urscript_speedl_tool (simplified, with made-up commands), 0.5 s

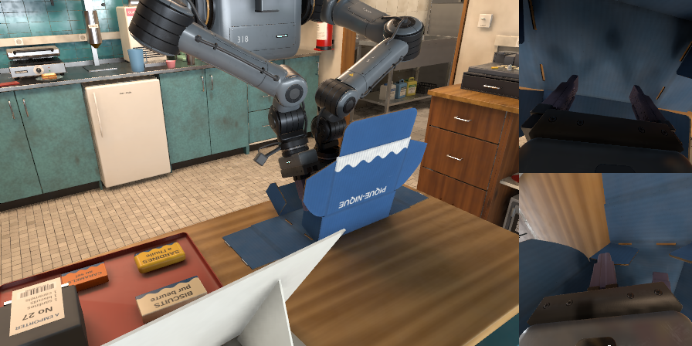R 107 440 788, 24 90 -37, -47 44 76, 0. L 166 506 926, 0 100 0, -85 0 -53, 94. Base. Camera 537, -1 41 91, 100 2 0

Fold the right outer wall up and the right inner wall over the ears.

right: speedl(in_tool([-0.001, 0.001, 0.000, 0.00, 0.00, 0.00]), a=5)
right: rq_move(255)
left: speedl(in_tool([-0.038, -0.073, -0.129, 0.00, 0.47, 0.00]), a=5)
left: rq_move(134)
set_base([0.000, 0.000, 0.000])
